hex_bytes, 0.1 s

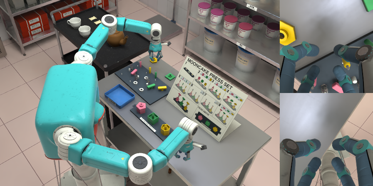R 199 1236 812, -1 100 0, -92 -1 -40, 27, tips 0 -20 123, 20 0 123, 0 20 123, -20 0 123. L 94 1238 1566, 0 100 -1, 79 -1 -61, 33, tips 0 23 123, 23 0 123, 0 -23 123, -23 0 123. Base. Camera 1339, 0 71 71, 100 1 0

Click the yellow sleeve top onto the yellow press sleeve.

800800800800800800C998008008008008008008008008008008008008E275A815800800800BDD8008008008008008008008008008008008008048017FD
